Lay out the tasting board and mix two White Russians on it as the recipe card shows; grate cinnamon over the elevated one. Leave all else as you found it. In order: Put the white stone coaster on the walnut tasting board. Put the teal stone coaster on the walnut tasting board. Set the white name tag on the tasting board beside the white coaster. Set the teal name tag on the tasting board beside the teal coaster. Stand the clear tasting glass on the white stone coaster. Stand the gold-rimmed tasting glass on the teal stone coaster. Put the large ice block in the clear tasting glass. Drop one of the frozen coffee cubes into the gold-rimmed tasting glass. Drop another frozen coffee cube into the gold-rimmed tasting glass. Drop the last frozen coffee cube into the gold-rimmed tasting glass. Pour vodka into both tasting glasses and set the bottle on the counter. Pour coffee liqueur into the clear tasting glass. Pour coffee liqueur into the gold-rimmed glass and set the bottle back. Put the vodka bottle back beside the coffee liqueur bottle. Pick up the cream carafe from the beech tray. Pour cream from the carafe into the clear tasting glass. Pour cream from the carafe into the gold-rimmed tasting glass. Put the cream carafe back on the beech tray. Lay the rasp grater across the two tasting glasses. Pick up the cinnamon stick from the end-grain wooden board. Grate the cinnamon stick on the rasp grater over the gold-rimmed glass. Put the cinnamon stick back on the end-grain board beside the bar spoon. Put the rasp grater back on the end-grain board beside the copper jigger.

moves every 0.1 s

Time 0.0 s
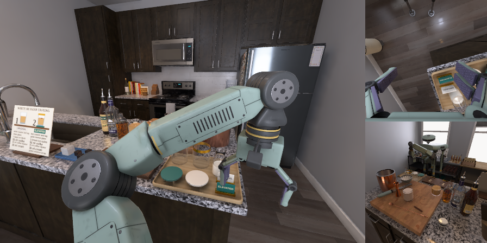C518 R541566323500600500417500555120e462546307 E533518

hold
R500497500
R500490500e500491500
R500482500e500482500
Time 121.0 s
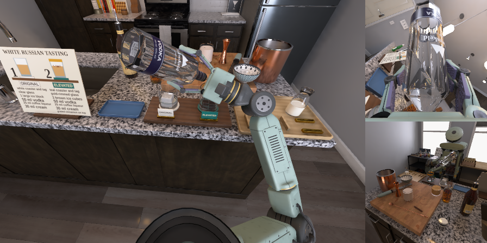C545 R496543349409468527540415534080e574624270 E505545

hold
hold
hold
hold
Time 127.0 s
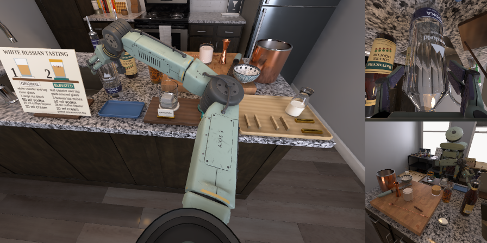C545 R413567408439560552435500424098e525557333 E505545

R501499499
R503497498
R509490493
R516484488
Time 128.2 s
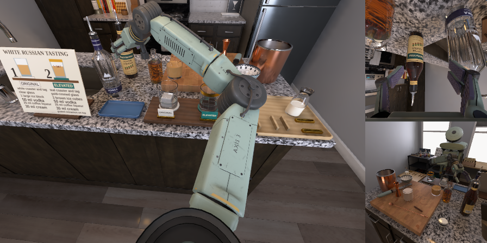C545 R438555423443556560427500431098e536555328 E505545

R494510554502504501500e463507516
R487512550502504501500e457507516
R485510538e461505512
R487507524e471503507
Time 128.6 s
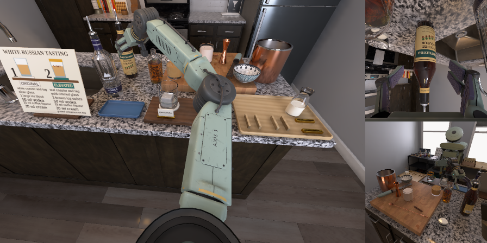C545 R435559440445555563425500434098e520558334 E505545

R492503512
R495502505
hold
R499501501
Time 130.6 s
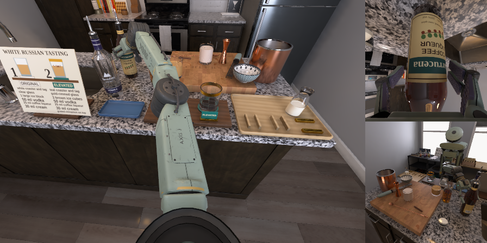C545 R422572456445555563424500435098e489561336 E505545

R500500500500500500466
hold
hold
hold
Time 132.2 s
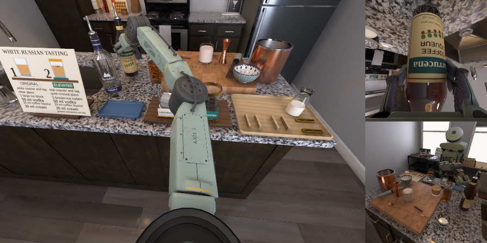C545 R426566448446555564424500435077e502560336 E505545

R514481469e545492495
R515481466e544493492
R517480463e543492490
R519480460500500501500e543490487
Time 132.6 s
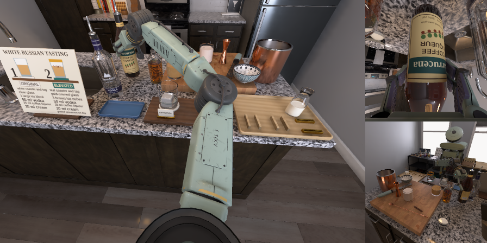C545 R431560436446555564424500435077e521557334 E505545

R520481456e544490484
R521481453e543490482
R521481451e542490479
R522484450e540491477
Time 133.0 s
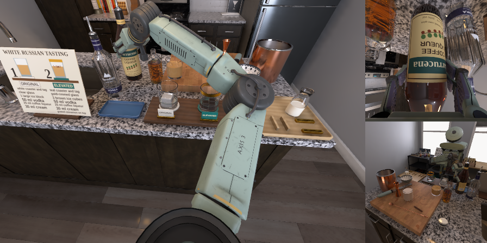C545 R441554415446555564424500435077e539553326 E505545

R521485451e536492477
R520487449499500502500e534494476
R519488449496501504500e532497476
R517491449490501508500e529505479
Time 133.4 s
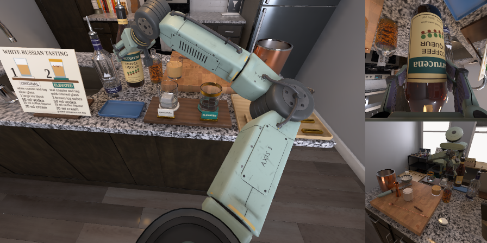C545 R449550394444556562423494436077e554551316 E505545

R517492447485500512500e528511480
R515495447482500515500e527517481
R514498447480500517500e526521481
R511501446479500517500e525527482
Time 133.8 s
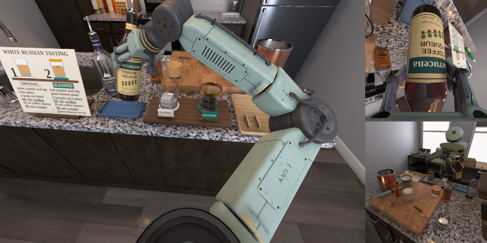C545 R454550375434557549427467441077e565557308 E505545

R509504447478500518500e522531483
R504508450479500518500e519534484
R501512453478500518500e517537484
R497516455477500518500e514539485
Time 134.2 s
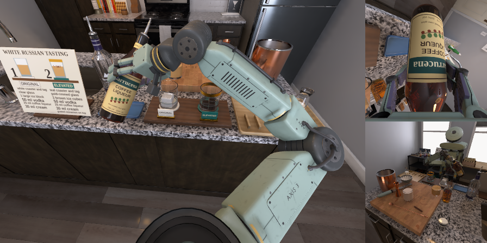C545 R456556351419551530441430459077e574571301 E505545

R494518461479500517500e510540486
R492515470483500514500e507534489
R494511480488499510500e503526493
R497504491493499505500
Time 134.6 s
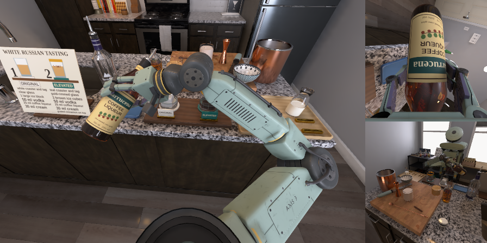C545 R453563340412542520454415475077e577584296 E505545

R499499496496500503500
R500497499
hold
hold
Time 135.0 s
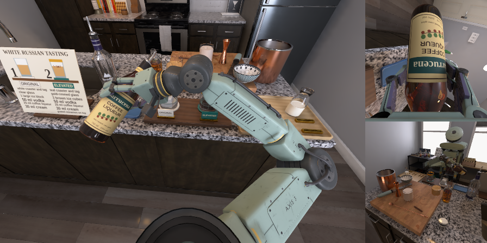C545 R452563340411542520454414476077e577585296 E505545

hold
R499498498495500505500
R498499496490500509500
R497499494483500514500
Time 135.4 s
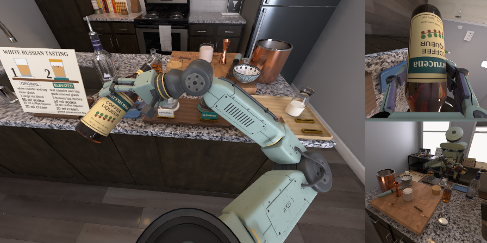C545 R452563339408536516461409484077e576589296 E505545

R497497495479500517500
R499493498476500519500e495534495
R502488502475500519500e494531495
R505476505476500518500e495521498
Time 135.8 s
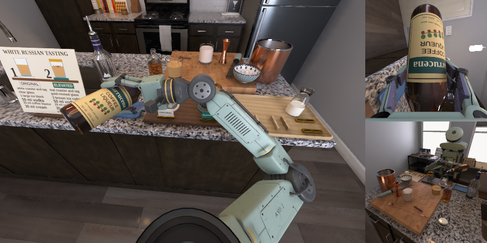C545 R452560339401515507486402517077e574602294 E505545

R506465507477500519500e494513502
R509458511477500519500
R511458514477500518500
R514460518477501518500
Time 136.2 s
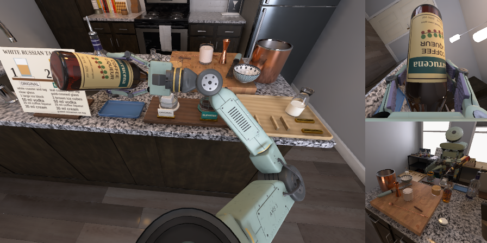C545 R455545343400493506509412546077e571606296 E505545

R516464519479501518500
R514471517483500515500
R510480512488500510500
R504489506494500505500
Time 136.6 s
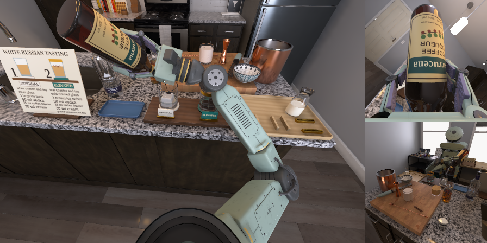C545 R461534350404475510526430567077e569609297 E505545

hold
hold
hold
R500498499
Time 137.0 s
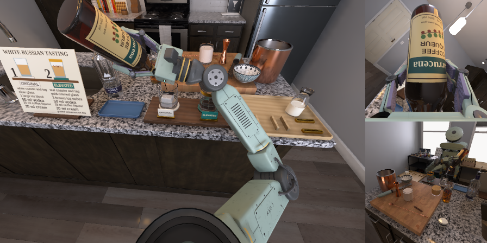C545 R461533350404474511526431568077e569609297 E505545

hold
hold
hold
hold
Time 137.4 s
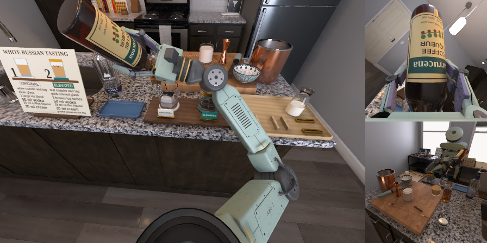C545 R461533350404474511526431567077e569609297 E505545

hold
hold
hold
hold
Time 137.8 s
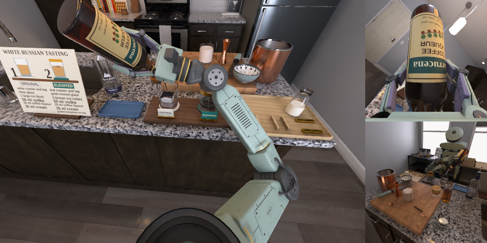C545 R461533350404474511526431567077e569609297 E505545

hold
hold
hold
hold
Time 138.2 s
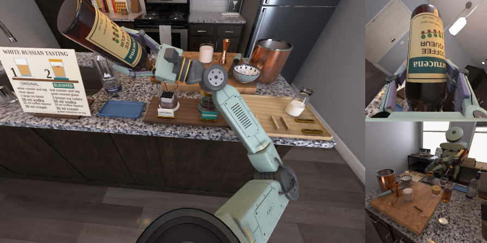C545 R461533350404474511526431567077e569609297 E505545

hold
hold
hold
hold
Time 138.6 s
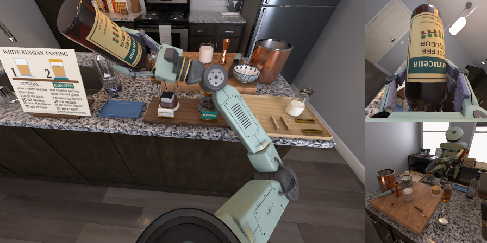C545 R461533350404474511526431567077e569609297 E505545

hold
hold
hold
hold
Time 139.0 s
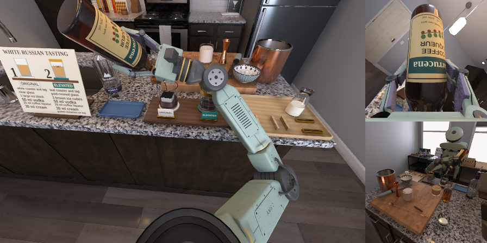C545 R461533350404474511526431567077e569609297 E505545

hold
hold
R499499499501500500500
R496505494505500497500e503497498
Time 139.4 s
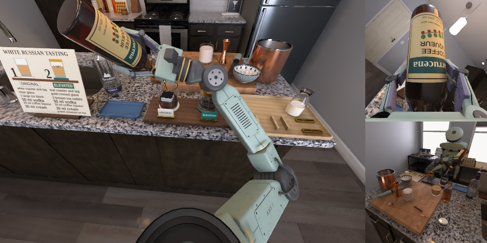C545 R461534350404474510526430567077e569609297 E505545

R491513488510500492500
R487523482516500487500
R484532480521500483500
R485538481523500482500
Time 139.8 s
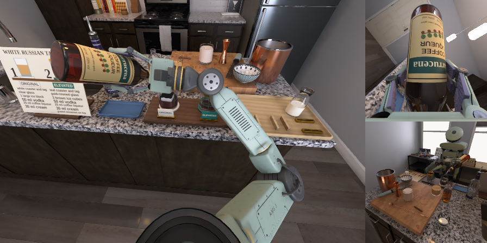C545 R455545343400493506509412546077e571607296 E505545

R487540483524500481500e506495495
R492538487524500481500e508490494
R497534491523500482500e509487494
R510522496520501484500
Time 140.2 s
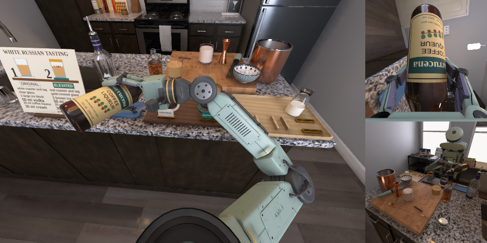C545 R452561338402518509483402512077e574603293 E505545

R524510498517503486500
R541500500510505492500
R552497501504506497500e515510463
R558497503499507501500e512517459
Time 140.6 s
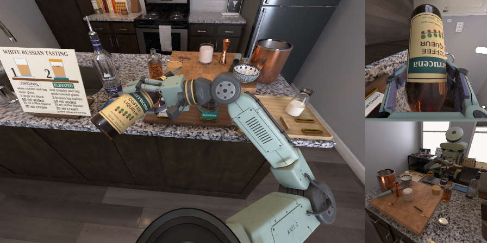C545 R467563338406528517471404499077e580602283 E505545

R556498503496507504500e508520461
R547496503491506510500e502525468
R533491504485504515500
R520479505481503520500
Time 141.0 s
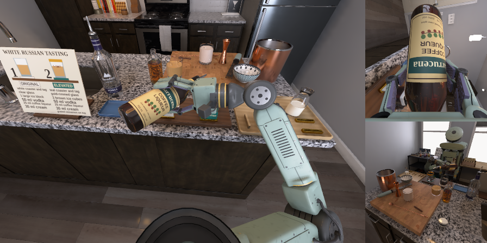C545 R487561340404518522486402515077e581611270 E505545

R512466506479501523500
R511458509478500524500
R514455513478500524500e500497506
R517457516478501523500
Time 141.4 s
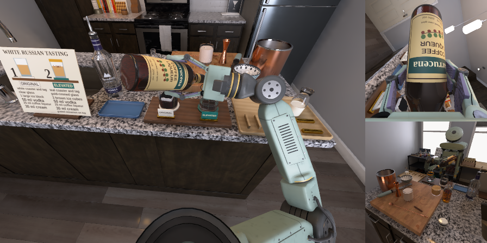C545 R493545344403492521517413545077e580613272 E505545

R519459518479501523500e497501508
R517469515484500518500e492509512
R513479512489500513500
R506489506495500507500
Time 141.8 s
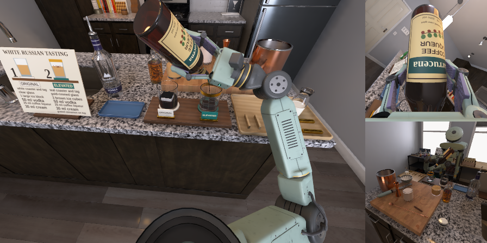C545 R499534350406476525535429562077e578614275 E505545

hold
hold
hold
hold
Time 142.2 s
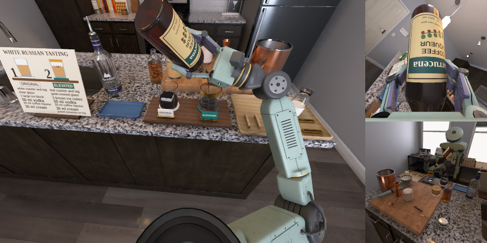C545 R499533351407474526537431562077e578614276 E505545

hold
hold
hold
hold
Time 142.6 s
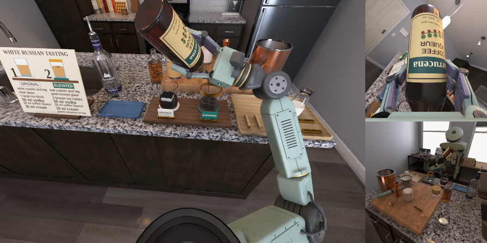C545 R499533351407474526537431562077e578614276 E505545

hold
hold
hold
hold
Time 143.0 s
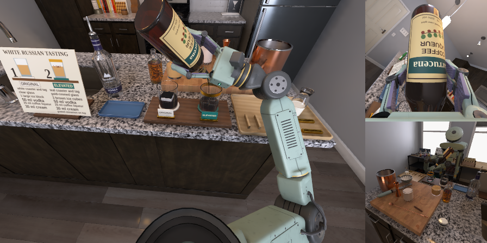C545 R499533351407474526537431562077e578614276 E505545

hold
hold
hold
hold
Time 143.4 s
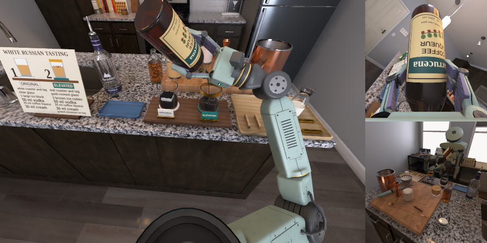C545 R499533351407474526537431562077e578614276 E505545

hold
hold
hold
hold
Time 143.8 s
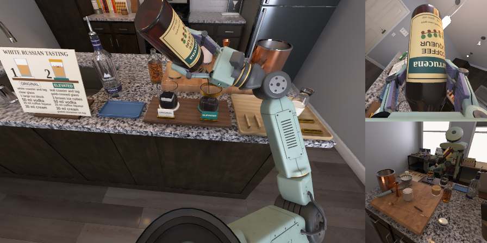C545 R499533351407474526537431562077e578614276 E505545

hold
hold
R499499499500500499500
R495505495504500496500
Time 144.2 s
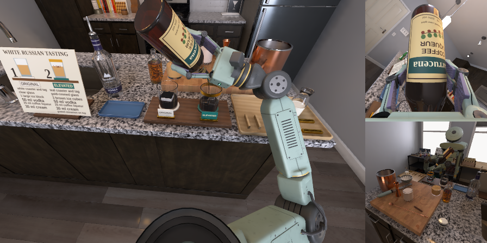C545 R499534350407475526536430562077e578614276 E505545

R490512490509500491500
R484523485514500485500
R481532482518500480500
R482538482520500478500e501503493
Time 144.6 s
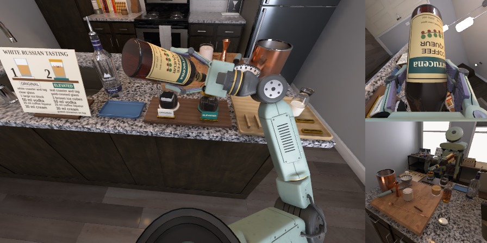C545 R493543345403489522520414547077e578615275 E505545

R485540485521500478500e502502492
R490537489521499478500e503501493
R492534492520499478500e503496496
R495522495520500478500e507486499
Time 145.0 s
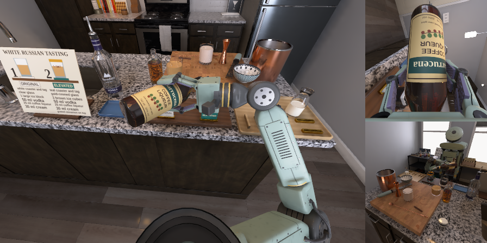C545 R488562340405519523484402514077e579615272 E505545

R498509498520500479500e510477502
R502500503519500479500
R502496509519500479500
R494491520518500482500
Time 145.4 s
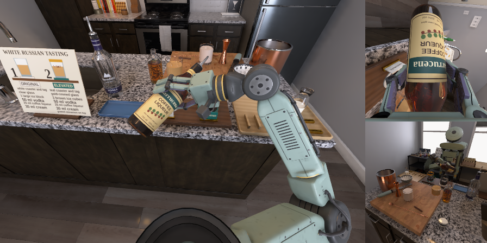C545 R488563341413538531457411489077e583603274 E505545

R484487532517500483500
R476485542515500485500e494453538
R472486546514500486500
R471489547513500487500
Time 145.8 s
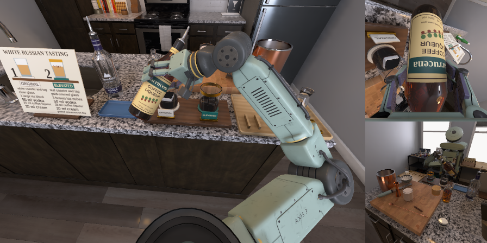C545 R477558360426552543434432467077e581584289 E505545

R470492547512500488500
R471494548512499488500e476466535
R471495548512499488500
R471496548512498489500
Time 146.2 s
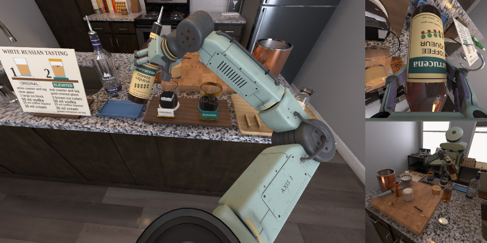C545 R465556380436557551423454455077e570569305 E505545

R471498547512497490500
R471500548512497490500e467482529
R471501549512496489500e466484527
R471502549512496489500e464488526
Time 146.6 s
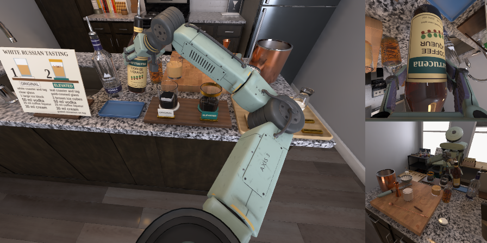C545 R452557401442557558420476444077e557562317 E505545

R471503549512496490500e462492525
R472504548512496491500e460494524
R474504546510496492500e461497521
R475505544507497495500e461501519
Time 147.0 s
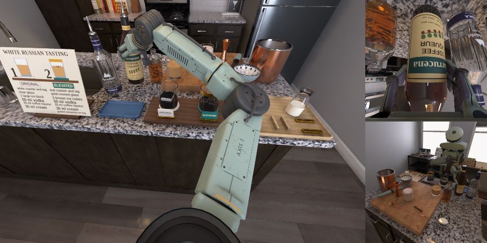C545 R442560419446556563422495438077e540560327 E505545

R477505541504498498500e461503517
R479506537502498499500e462504514
R481505535e461503512
R482506532500499501500e460503511
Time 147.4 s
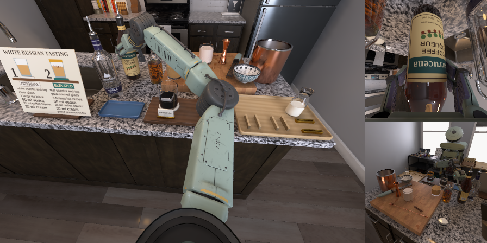C545 R432563435446555563424500435077e523561334 E505545

R485506529e463502508
R487505527
R488504524
R489504522
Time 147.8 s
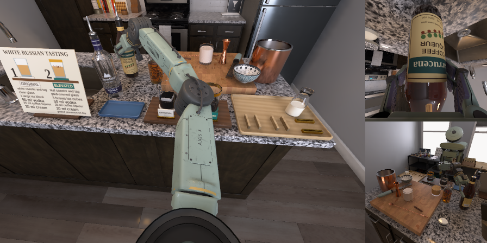C545 R425567448445555563425499434077e507562337 E505545

R491504519
R493504516
R494505512
R496505508
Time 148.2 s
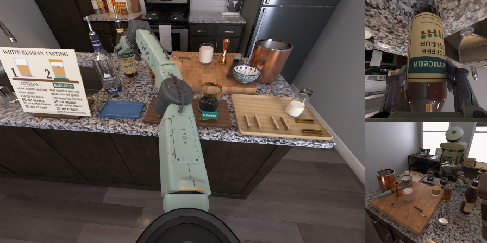C545 R423570454445555563424499434077e492561336 E505545

R498504504
R500503501
R500501500
R500499499
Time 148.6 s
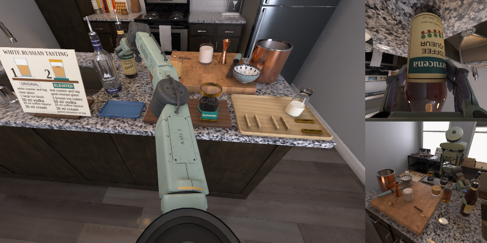C545 R422572456445555563424499435077e489562336 E505545

hold
hold
R500500500501500499521
hold
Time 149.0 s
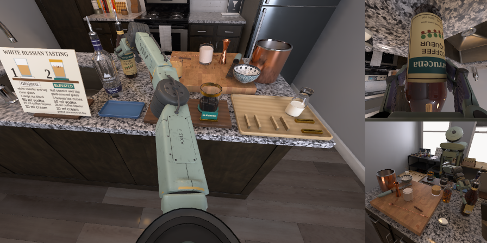C545 R422572456445554564424500435078e490562336 E505545

R501500500500500500500
hold
hold
hold
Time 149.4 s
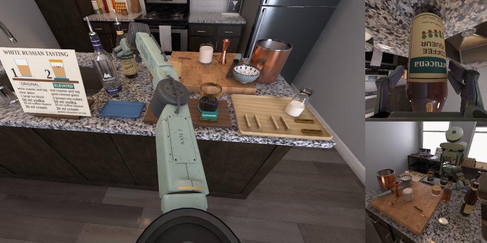C545 R422572456445554563424500435098e490562336 E505545

hold
R500500499
R501498498
R507493493
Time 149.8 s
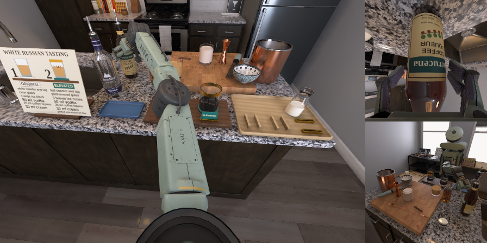C545 R422572455445555563424500435098e491562337 E505545

R513487486
R519483479
R521482473500499500500e551496498
R524482467499497499500e552494493
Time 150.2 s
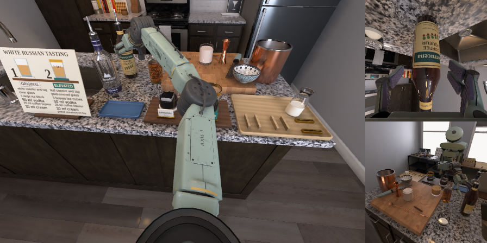C545 R430565446445554563424500435098e509562337 E505545

R525483461498496499500e552494490
R523483456498495499500
R520483454498495498500
R514485452498494498500
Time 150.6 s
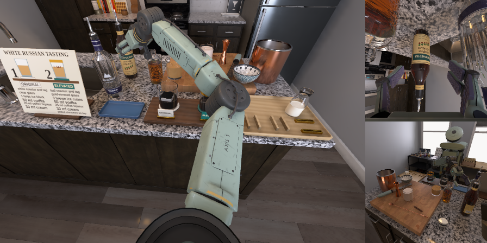C545 R439558428443557559428500430098e529561332 E505545

R508486451498494499500e530493487
R499489450498494499500e525491487
R489491451498495498500
R476495456498496498500
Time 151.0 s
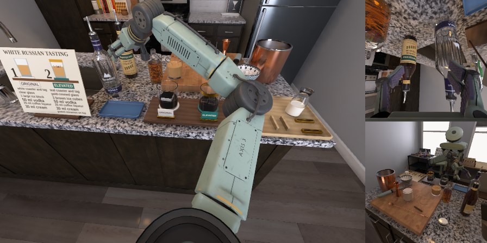C545 R439554410440559554433500426098e540557327 E505545

R468500463498497499500
R469502475
R478503486e491494503
R488501494500499500500e495495501
